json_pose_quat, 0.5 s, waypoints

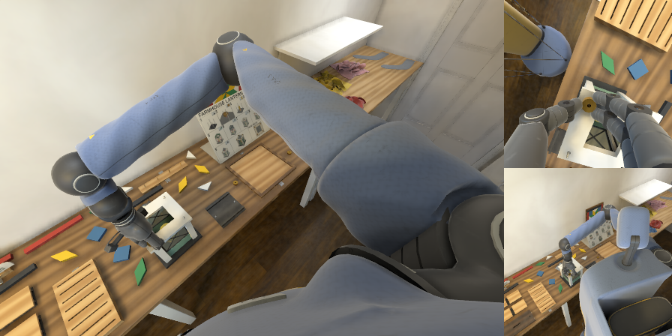R 499 172 210, 0 0 -100, 77 64 0, 14, tips 0 -21 177, 15 17 178, -15 16 178. Base. Camera 128 -34 904, 58 -26 -77, -40 -91 0
{"arm": {"position": [0.499, 0.172, 0.210], "rotation": [0.002, 0.422, 0.906, 0.000], "gripper": 0.014, "thumb": [0.000, -0.021, 0.177], "index": [0.015, 0.017, 0.178], "middle": [-0.015, 0.016, 0.178]}, "base": [0.000, 0.000, 0.000]}

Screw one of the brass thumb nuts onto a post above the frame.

{"arm": {"position": [0.500, 0.172, 0.208], "rotation": [0.002, -0.002, 1.000, -0.002], "gripper": 0.029, "thumb": [0.000, -0.028, 0.176], "index": [0.015, 0.025, 0.178], "middle": [-0.015, 0.024, 0.178]}}
